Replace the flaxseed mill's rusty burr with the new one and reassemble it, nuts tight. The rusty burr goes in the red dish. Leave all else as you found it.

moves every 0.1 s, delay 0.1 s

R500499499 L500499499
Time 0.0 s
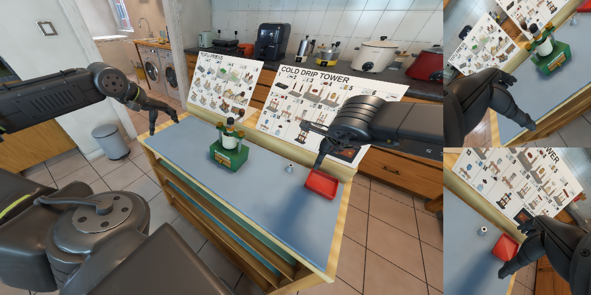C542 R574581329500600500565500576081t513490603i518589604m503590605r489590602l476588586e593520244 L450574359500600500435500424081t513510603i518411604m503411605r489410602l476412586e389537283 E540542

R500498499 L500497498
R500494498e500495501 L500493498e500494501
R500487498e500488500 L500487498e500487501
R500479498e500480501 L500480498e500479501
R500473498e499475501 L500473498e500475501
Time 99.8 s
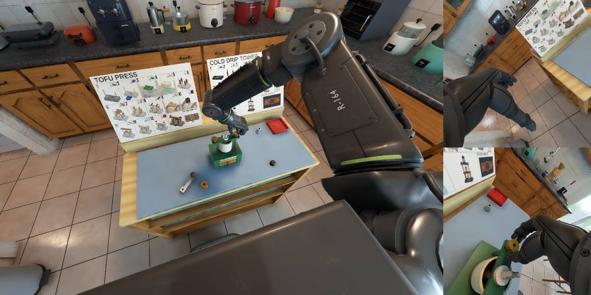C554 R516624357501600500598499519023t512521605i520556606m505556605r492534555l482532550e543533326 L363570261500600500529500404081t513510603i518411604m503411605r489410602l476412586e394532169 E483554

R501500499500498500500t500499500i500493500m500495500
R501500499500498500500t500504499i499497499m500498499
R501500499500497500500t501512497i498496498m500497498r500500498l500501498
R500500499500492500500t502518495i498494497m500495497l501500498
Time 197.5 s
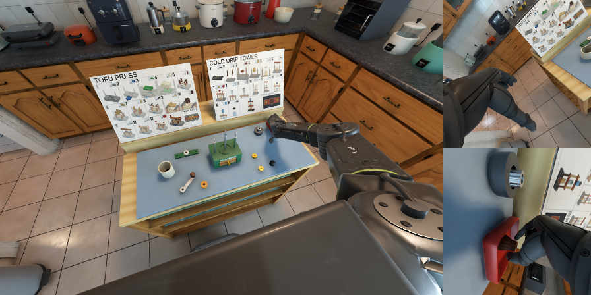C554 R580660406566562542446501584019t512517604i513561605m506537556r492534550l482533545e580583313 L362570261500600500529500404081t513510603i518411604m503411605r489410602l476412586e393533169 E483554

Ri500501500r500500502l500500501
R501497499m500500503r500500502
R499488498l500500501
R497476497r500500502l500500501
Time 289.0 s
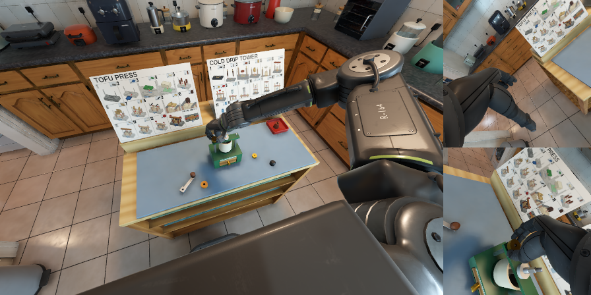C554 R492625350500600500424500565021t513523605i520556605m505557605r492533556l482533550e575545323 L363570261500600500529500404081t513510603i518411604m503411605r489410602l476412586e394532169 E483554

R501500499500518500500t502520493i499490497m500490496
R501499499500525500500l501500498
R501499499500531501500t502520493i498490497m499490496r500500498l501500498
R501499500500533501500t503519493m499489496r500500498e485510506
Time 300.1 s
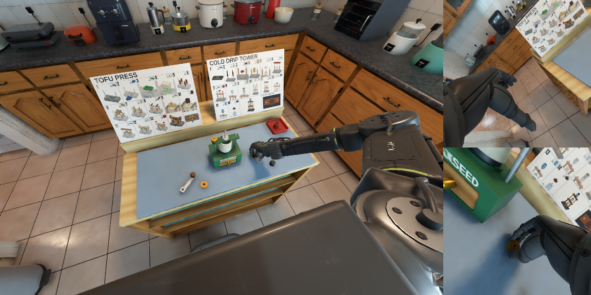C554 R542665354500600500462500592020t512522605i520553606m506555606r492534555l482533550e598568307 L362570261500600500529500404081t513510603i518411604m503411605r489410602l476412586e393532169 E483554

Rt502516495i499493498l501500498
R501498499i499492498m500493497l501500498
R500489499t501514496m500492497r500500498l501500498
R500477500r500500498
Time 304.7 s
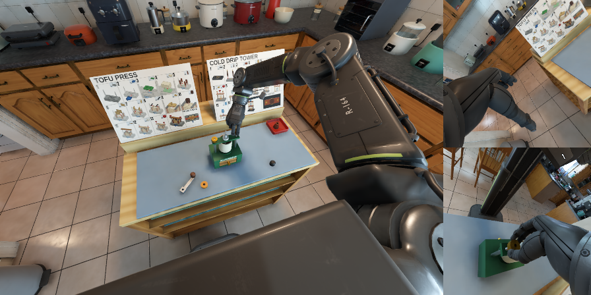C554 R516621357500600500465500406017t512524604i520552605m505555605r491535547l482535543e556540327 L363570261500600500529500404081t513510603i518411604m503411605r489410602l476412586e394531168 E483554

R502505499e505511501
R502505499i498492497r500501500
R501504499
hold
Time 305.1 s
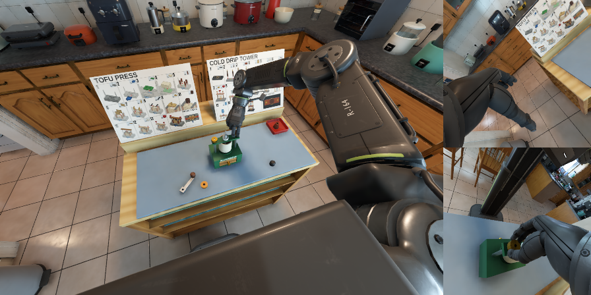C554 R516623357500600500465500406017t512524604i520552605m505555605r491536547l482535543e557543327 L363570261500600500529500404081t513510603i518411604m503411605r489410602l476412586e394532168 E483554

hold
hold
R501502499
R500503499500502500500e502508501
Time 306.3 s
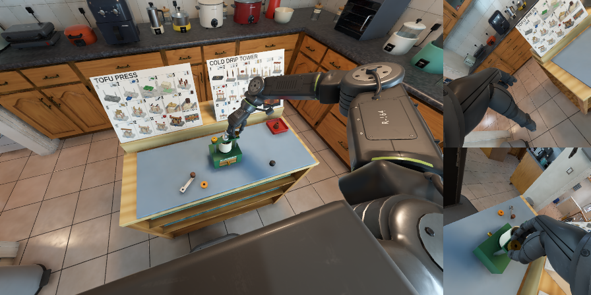C554 R516624357502600500409502459017t511523604i520552605m505554605r491536547l482535543e579550322 L362570261500600500529500404081t513510603i518411604m503411605r489410602l476412586e394532169 E483554

R502500500500558502500e528485483
R502500500500546502500
R501500500500536502500
R502500500501533501500e488463502
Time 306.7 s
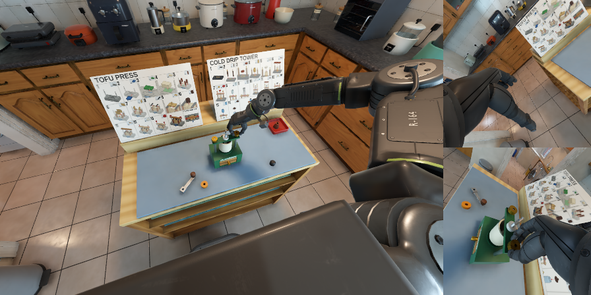C554 R516624357501600500403501523017t512524604i520552605m505555605r491536547l482535543e591545316 L362570261500600500529500404081t513510603i518411604m503411605r489410602l476412586e394532169 E483554

R502500499500531501500e485465503
R502500498500529500500
R502500498499528500500e510512496
R502500499500528500500
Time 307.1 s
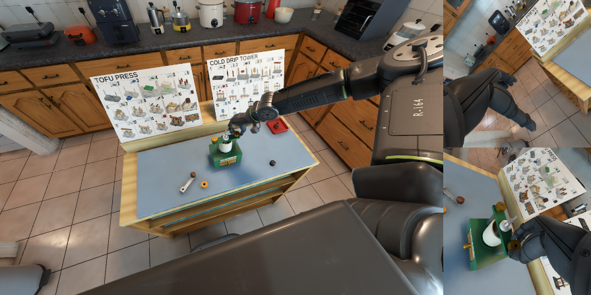C554 R516624357500600499417501555017t511524604i520552605m505555605r491536547l482535543e588535316 L363570261500600500529500404081t513510603i518411604m503411605r489410602l476412586e394532169 E483554

R503500500501529500500t504514496e517536494
R504500500501536500500e512536496
R504500500501549500500
R503500500500561500500
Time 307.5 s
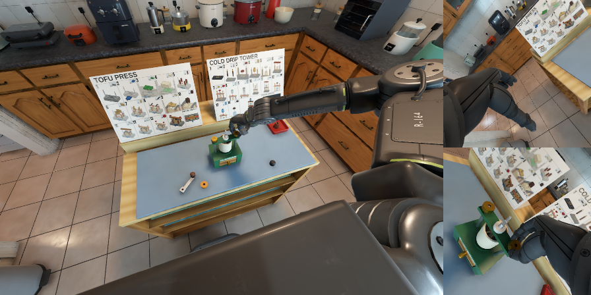C554 R515624357500600499441501581017t512525604i520553605m505556605r491536547l482535543e592545314 L363570261500600500529500404081t513510603i518411604m503411605r489410602l476412586e394532169 E483554

R503500499501568500500e466513521
R502501499501571499500e451500527
R502501498500571499500e434477529 Le499500501
R502501498500571498500e420456526
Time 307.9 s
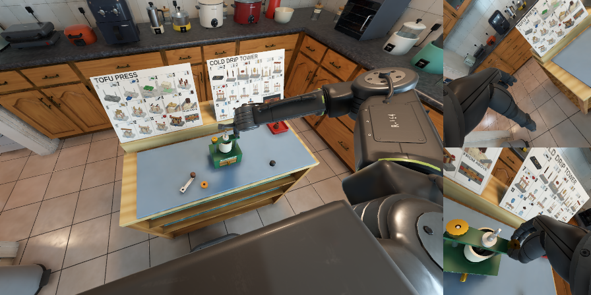C554 R516625357499600499514501599017t513524604i520554605m505555605r491536547l482535543e585551319 L363570261500600500529500404081t513510603i518411604m503411605r489410602l476412586e394532169 E483554

R503500498500571498500e413449518
R504499498500571497500e416457509
R504499498500572497500t500512497i498490497e424472502
R503499497500559498500e442485499
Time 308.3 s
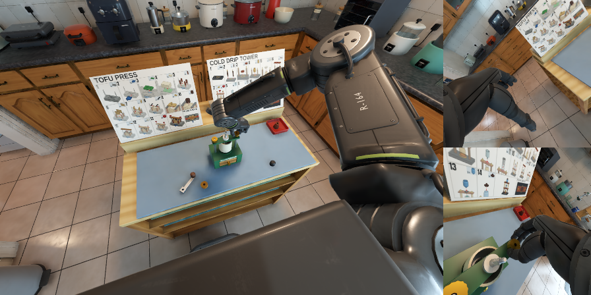C554 R516624357499600500581501558017t514524604i520554605m505555605r491536547l482535543e559537326 L363570261500600500529500404081t513510603i518411604m503411605r489410602l476412586e394532168 E483554

R502499497500538499500
Rt498514496
hold
hold
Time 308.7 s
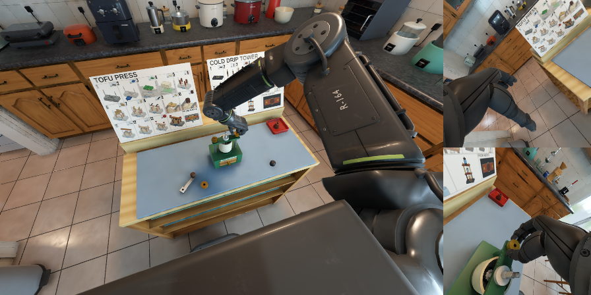C554 R516624357499600501598500519017t514523605i520553605m505554605r491536547l482535543e545533325 L363570261500600500529500404081t513510603i518411604m503411605r489410602l476412586e394532168 E483554

hold
R502500497499499500500t499511497i499494498m500495498e495497499
R502500497499497500500t500504499i500498499m500498499e494494498
R502499497499490500500t500499500i500501500m500501500
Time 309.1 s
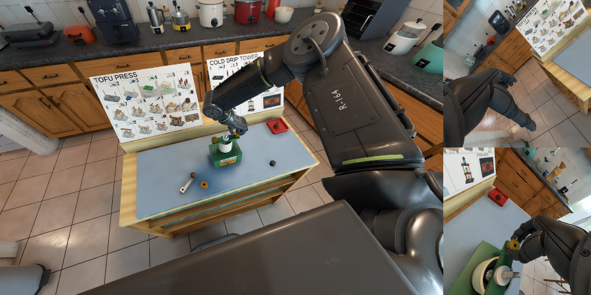C554 R516624357500600501598500519018t514523605i520553605m505554605r491536547l482535543e544533325 L363570261500600500529500404081t513510603i518411604m503411605r489410602l476412586e394532168 E483554

R502498497499481499500t500499500
R502496498499464499500t499498500i499502500m500502500
R502495499499448500500t499498500i500502500m500503500
R502496499499436500500t499496500i500504500m500504500e535484495
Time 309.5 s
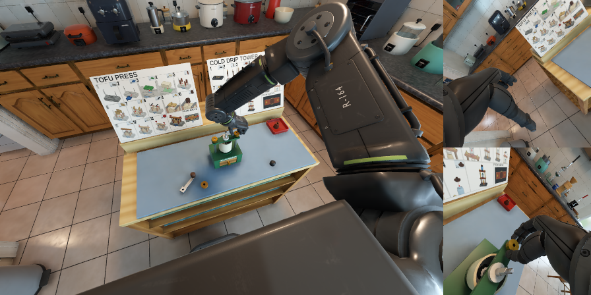C554 R516624357500600500590500544023t514520605i520556605m505556605r491536547l482535543e545529325 L363570261500600500529500404081t513510603i518411604m503411605r489410602l476412586e394532168 E483554

R502498498499431500500t500497500e555498496
R501499497500430500500t500498500i500503500m500502500r500500501l500500501e575517495
R500499498500431501500t499500500r500497503l501498502e588532490
R501499499501431501500i500501500m500501500r500499504l500499503e587541483
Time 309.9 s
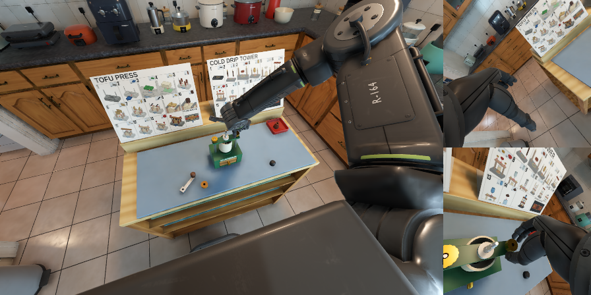C554 R516623357501600499533501594029t514518605i520559605m505560605r491536547l482535543e560527324 L363570261500600500529500404081t513510603i518411604m503411605r489410602l476412586e394532169 E483554

R502499500501431501500i500501500r500499503l501498504e580541476
R503499500501431501500r500500502e565536474
R504500500500433501500r500500502l500499504e547526477
R503499500501441502500l500500502e526508485
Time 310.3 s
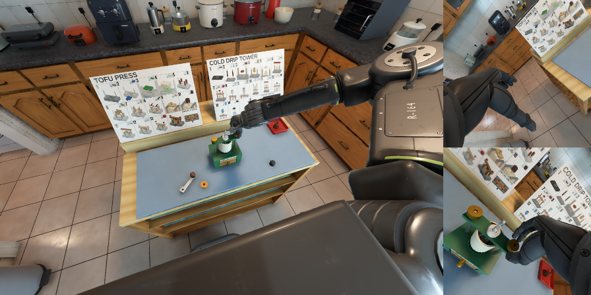C554 R515623357502600498456502590030t513518605i520560605m505560605r492534551l482533547e586540317 L362570261500600500529500404081t513510603i518411604m503411605r489410602l476412586e393532169 E483554

R502499501501450503500r500500502e506494495
R501498502501458502500l500500501e501497499
R500498503501458501500r500500502e503519500
R500498502500454501500
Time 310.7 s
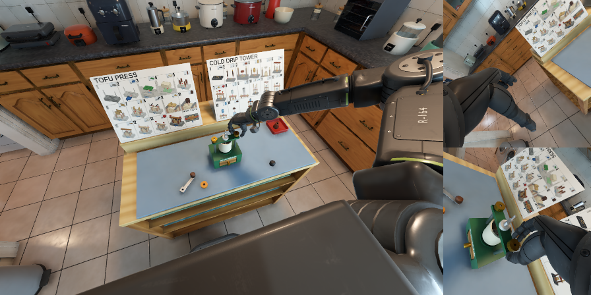C554 R516623357502600500413502550030t513518605i520561605m505561605r492534553l482533549e591541314 L362570261500600500529500404081t513510603i518411604m503411605r489410602l476412586e394532169 E483554

R501499500499448502500
R502499499499441502500r500500501
R501499499499435502500
R499499499500432502500e458519523
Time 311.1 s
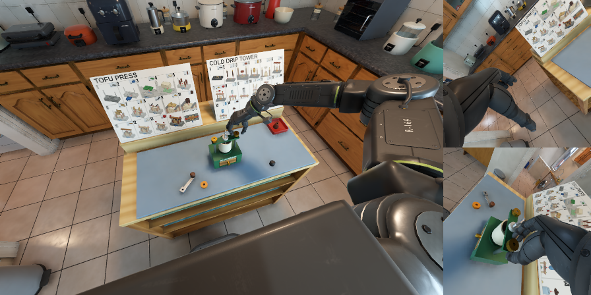C554 R516623357502600500400502492030t513518605i520561605m505561605r492534555l482533550e591552315 L362570261500600500529500404081t513510603i518411604m503411605r489410602l476412586e393532169 E483554

R499499498500431502500e449511525
R499501498500438501500e446499523
R499502498499446500500e442483521
R499505497500453499500e433464519 Le499499501
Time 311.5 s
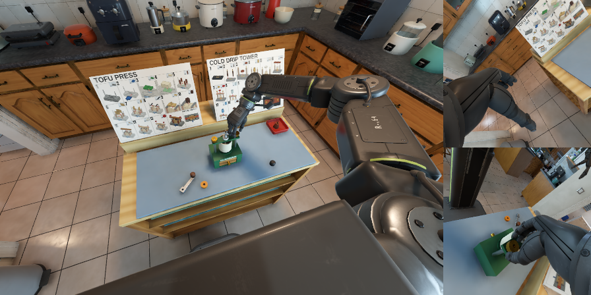C554 R516623357499600500433499426030t513518605i520561605m505561605r492534555l482533550e577556322 L363570261500600500529500404081t513510603i518411604m503411605r489410602l476412586e394532168 E483554

R501502500501465499500e441462513
R503499502
Rt499502499
hold
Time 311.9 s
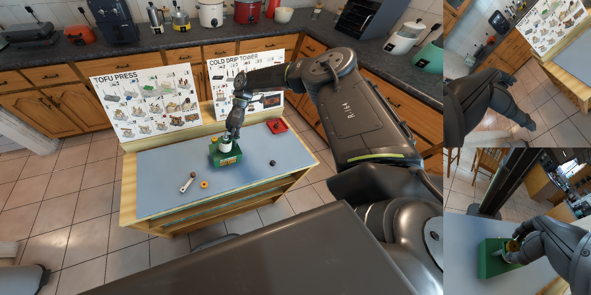C554 R516624357499600499465499406031t513517605i520561605m505561605r492534555l482533550e559546327 L363570261500600500529500404081t513510603i518411604m503411605r489410602l476412586e394532168 E483554

Rt500501500
hold
hold
Ri500499500
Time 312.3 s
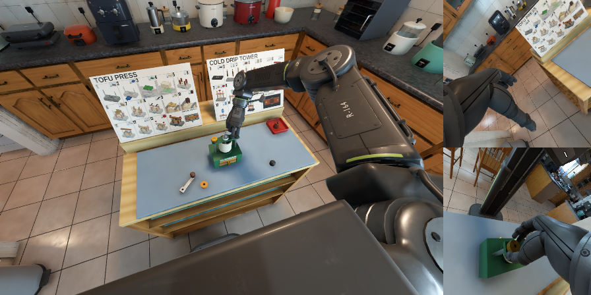C554 R516624357499600500465500406029t513518605i520561605m505561605r492534555l482533550e558545327 L363570261500600500529500404081t513510603i518411604m503411605r489410602l476412586e394532168 E483554

Rt500505500i500495500m500495500
R500500500
R500500500500501500500t500505500i500495500m500495500
Rt500499500i500495500m500495500
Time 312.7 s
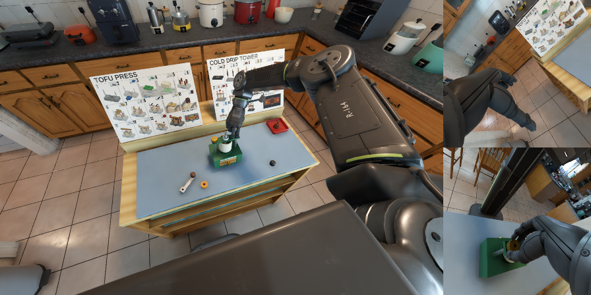C554 R516624357500600500465500406023t513521605i520556605m505556605r492534555l482533550e558545327 L363570261500600500529500404081t513510603i518411604m503411605r489410602l476412586e394532168 E483554

R501499499500502500500t500499500i500495500m500495500
R501499498500503500500t500502500i500499500m500499500
R501499499500508500500t500510498i499498499m500499499e511506499
R502500499500515500500t501516496i499496498m500497498r500500498l501500498
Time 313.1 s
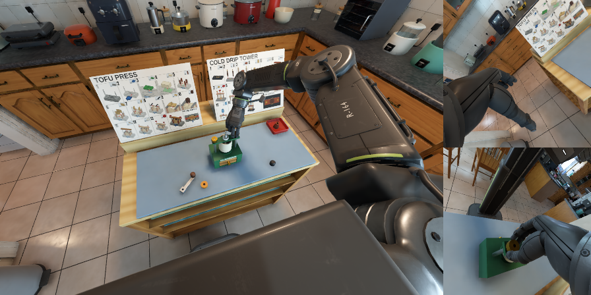C554 R516624357500600500463500407021t513520605i520554606m505554606r492534555l482533550e558545327 L363570261500600500529500404081t513510603i518411604m503411605r489410602l476412586e394532169 E483554

R502501499500532500500t502518495i499493498m500494497e539513493
R502500498500550500500r500500498e557515486
R502500498500563500500i499492498m500493498r500500498l501500498e568518479 Le499501500
R502499499500569501500r500500498
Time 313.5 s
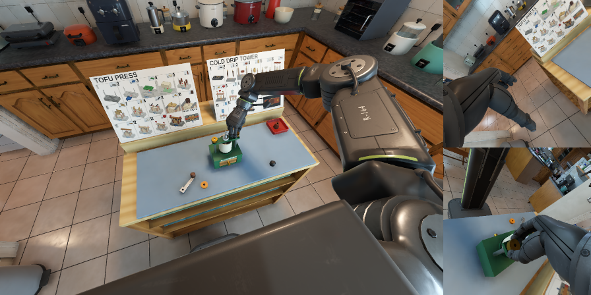C554 R516625357501600500430501428018t511523604i520553605m506554605r492534553l482533548e569548325 L363570261500600500529500404081t513510603i518411604m503411605r489410602l476412586e394532168 E483554

R502499499501570501500t504516495r500500498l501500498
R502499499501568501500t505516495m499493497r500500498l500500498
R501499499500556502500
R501499498500543502500t505515496m499492497r500500498l500500498
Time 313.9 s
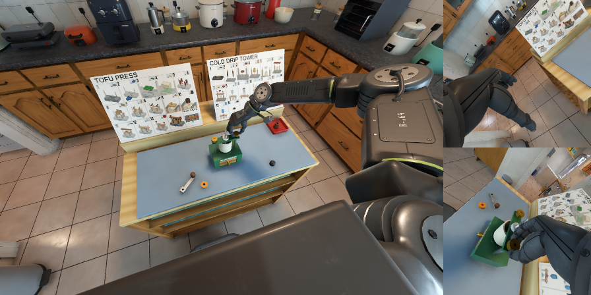C554 R516625358502600500400502499018t512524604i521554606m505554605r492534551l483533546e587548318 L363570261500600500529500404081t513510603i518411604m503411605r489410602l476412586e394533169 E483554

R500500498500532502500
R500500498500528501500i498491497r500501498l500501499e488467502
R501500498500526500500e485468503
R501500497500527500500e492481501
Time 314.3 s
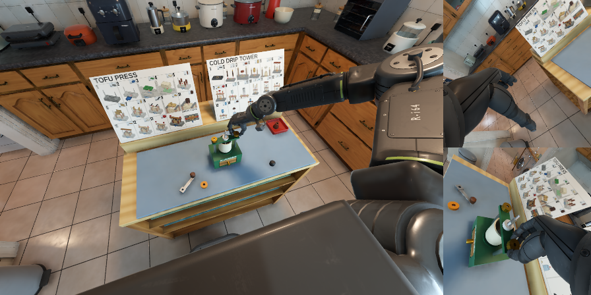C554 R515625357500600500408500538018t513523604i520554605m505553605r492535549l482533544e588540316 L362570261500600500529500404081t513510603i518411604m503411605r489410602l476412586e393532169 E483554

R501500497500528500500e507507497
R501500497500530500500r500501499l500501499e520529493
R501499498501531500500e520538493
R502499499501536500500
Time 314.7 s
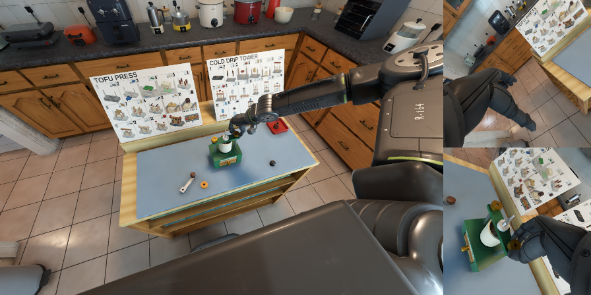C554 R515625357500600499424501565018t512523604i520554605m505554605r492535548l482534543e589539315 L363570261500600500529500404081t513510603i518411604m503411605r489410602l476412586e393533168 E483554

R502500499501547500500
R501500499501558500500
R500500499501566500500e469516520
R500500499501570500500e455505525
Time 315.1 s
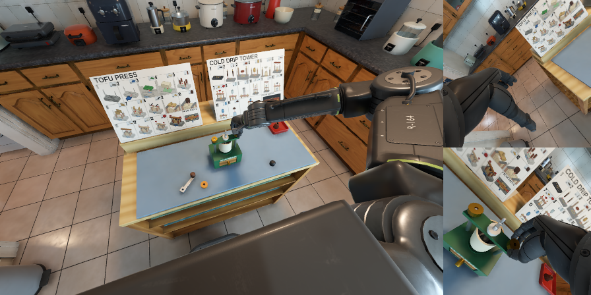C554 R516624357500600499469501595018t513524604i520555605m505554605r492536547l482534543e591548315 L363570261500600500529500404081t513510603i518411604m503411605r489410602l476412586e393533169 E483554

R500500498500570500500e439487528 Le500496500
R500500498500570499500e423466527
R500500498500570498500e415452520
R501499499500571497500e412457512
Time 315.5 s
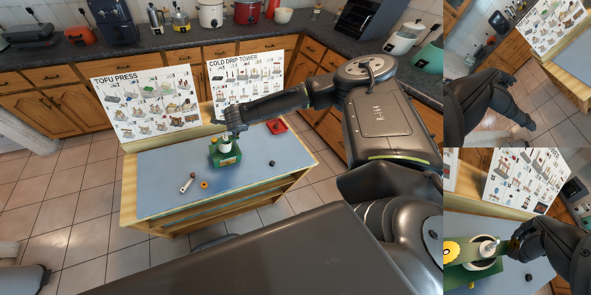C554 R515626357498600499547502588018t514524604i520555605m505554605r492536547l482534543e574547323 L362571261500600500529500404081t513510603i518411604m503411605r489410602l476412586e393532169 E483554

R501499499500571497500t501514496l500501500e420469504
R501498499501564498500e435480499
R500498499501544499500
hold
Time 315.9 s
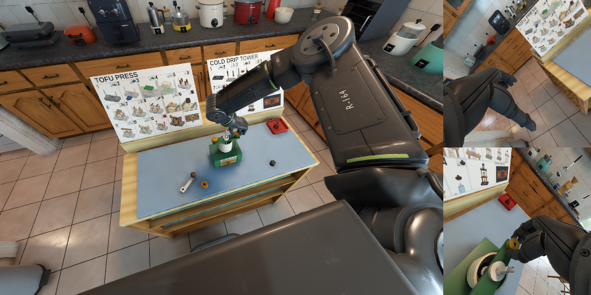C554 R516625357500600500595500530018t514524604i520555605m505553605r492536547l482535543e549534326 L363570261500600500529500404081t513510603i518411604m503411605r489410602l476412586e394532169 E483554

R501499499
hold
hold
R502499499500499500500t501513496m500494497e496496499
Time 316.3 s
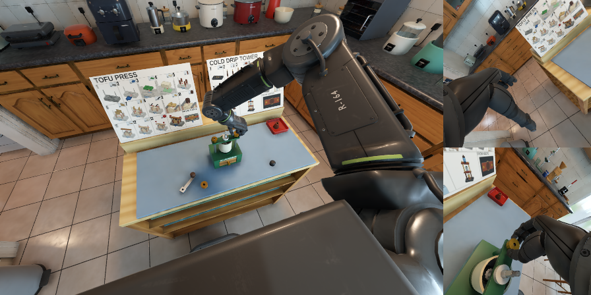C554 R516625357500600500598500519018t514524605i520555605m505553605r492536547l482535543e544533326 L363570261500600500529500404081t513510603i518411604m503411605r489410602l476412586e394532168 E483554

R503499500500497500500t500506499i499496499m500497499e495493498
R503498500500491500500t500499500i500501500m500501500
R502497499500481500500
R502496500500464500500t500499500i500502500m500502500
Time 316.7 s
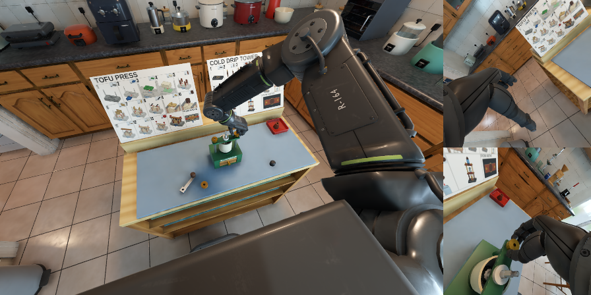C554 R516624357500600500597500525020t514522605i520555605m505554605r492536547l482535543e543532325 L363570261500600500529500404081t513510603i518411604m503411605r489410602l476412586e394532169 E483554

R502495500500448500500t500499500i500502500m500503500
R502496499500437500500t500497500i500504500m500504500e534484495
R502498498499432500500t499496499i500504500m500505500r500500501l500498502e555499496
R501499497499431501500r500498506l500499502e575518495
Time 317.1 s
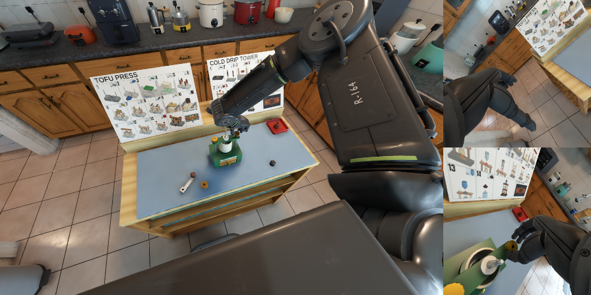C554 R516623358500600500567500574027t514519605i520559605m505558605r492536547l482535543e549526324 L363570261500600500529500404081t513510603i518411604m503411605r489410602l476412586e394532169 E483554

R501499498500431501500t499499500r500498505l500499504e587533490
R501499499501431502500t499501500r500499503l500499502e589540482
R502499500501431501500m501500500r500500502l501498503e580541476
R503499500501431501500t500501500l501499503e564536474
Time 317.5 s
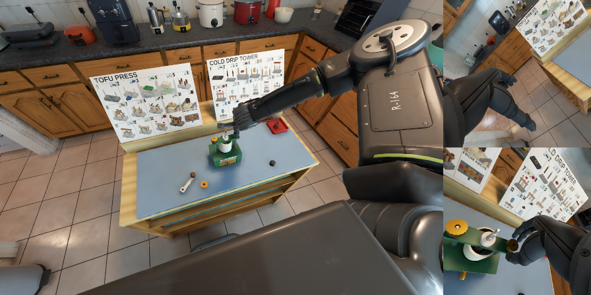C554 R515623357501600498494502600030t513518604i520561605m505561605r492534552l482533546e574534321 L363570261500600500529500404081t513510603i518411604m503411605r489410602l476412586e393532169 E483554

R503499500501433501500l501499502e546525477
R503499500501441502500r500500502
R502499501501451503500l500500501e506493495
R501498503501459503500e500498500
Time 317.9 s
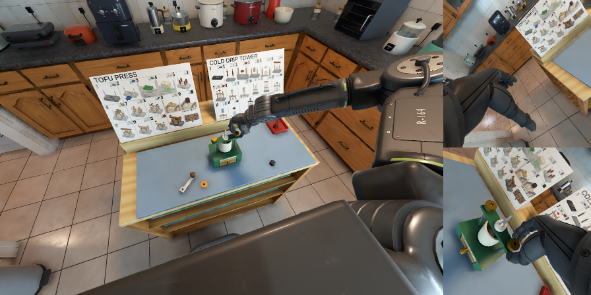C554 R516623357502600499428502569030t513518604i520561605m506561605r492534554l482532549e591542314 L362569261500600500529500404081t513510603i518411604m503411605r489410602l476412586e393532169 E483554

R500498503501460502500e503517500
R500499502500455501500e507539499
R501499500500449501500
R501499498499441502500
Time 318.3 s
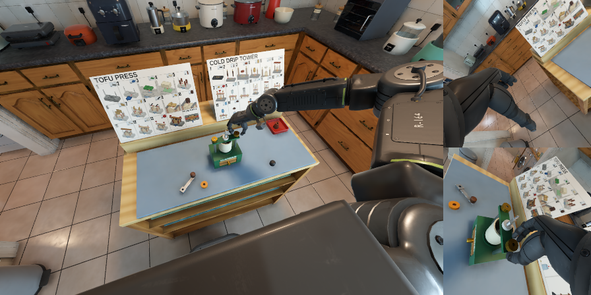C554 R516623358502600500404502527030t513518604i520561605m506561605r492534555l482532550e592545314 L363570261500600500529500404081t513510603i518411604m503411605r489410602l476412586e394532169 E483554

R501498498500436502500e473524516
R500499498500432502500e458514523
R499499499500431501500
R499501498499437501500e445502524
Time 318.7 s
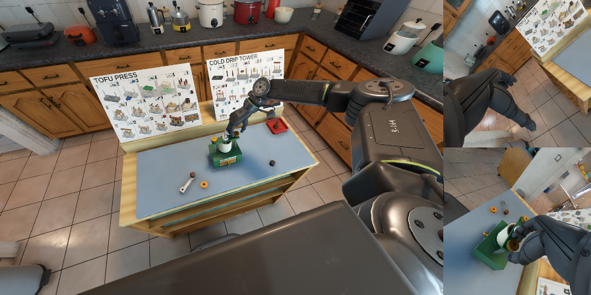C554 R516623357500600500410500456030t513518604i520561605m506561605r492534555l482532550e586556318 L362570261500600500529500404081t513510603i518411604m503411605r489410602l476412586e393533169 E483554

R499503498499445500500e443487521
R499505497500453499500e434465519 Le499502501
R501502500501464499500e439458513
R503499502502478498500
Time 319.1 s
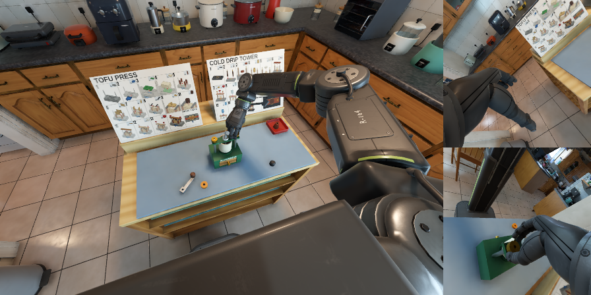C554 R515625356498600499454498411031t513517605i520561605m506561605r492534555l482532550e568553325 L363570261500600500529500404081t513510603i518411604m503411605r489410602l476412586e393532168 E483554

hold
hold
hold
R502500500500500500500
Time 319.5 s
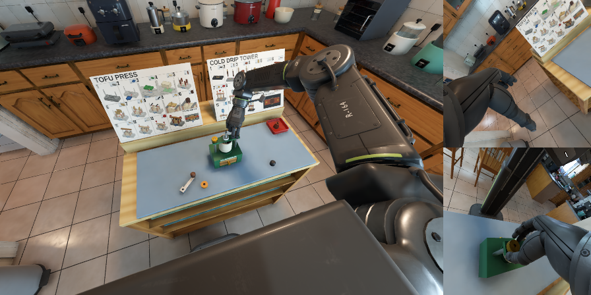C554 R516624357500600500466500406030t513518605i520561605m506561605r492534555l482532550e558545327 L363570261500600500529500404081t513510603i518411604m503411605r489410602l476412586e394532169 E483554

hold
hold
R500500499500501500500t500503500i500497500m500497500
Rt500505500i500495500m500495500
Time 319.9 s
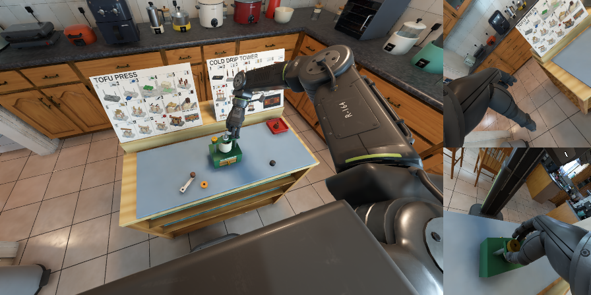C554 R516624357500600500466500406030t513518605i520561605m506560605r492534555l482532550e557545327 L363570261500600500529500404081t513510603i518411604m503411605r489410602l476412586e394532168 E483554

Rt500505500i500494500m500495500
R501500499500501500500t500505500i500494500m500495500
R501500499500502500500t499500500i500494500
R501500499500503500500t500503499i500498499m500498499e504504500
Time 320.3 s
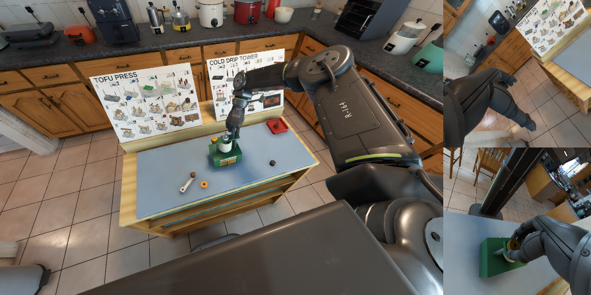C554 R516624357500600500464500407021t513522605i520555606m506556606r492534555l482532550e557545327 L363570261500600500529500404081t513510603i518411604m503411605r489410602l476412586e394532169 E483554

R501500499500507500500t501509497i499496498m499496498r500500499l500501499e511505498
R501500500500515500500t501515496i499495498m499495498r500500497l501500498e520509497
R501500499500533500500e539512493
R501500499500550500500i499494498m500495498l501500498e557515486
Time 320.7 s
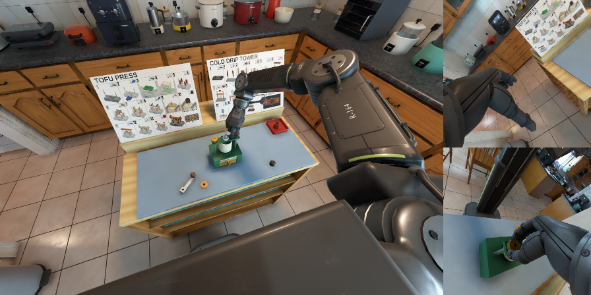C554 R516625357500600500454500411019t512523604i520554605m505554605r492534554l483533548e560547327 L363570261500600500529500404081t513510603i518411604m503411605r489410602l476412586e394532168 E483554

R501499499500563500500t502514496i499493498m500495498r500500498l500500498e567516479 Le499500501
R502499499501568501500t503515496m500494498r500500498l500500498
R502499499501570501500r499500498l500500498
R501499499501568501500i498493498r499500498l500500498
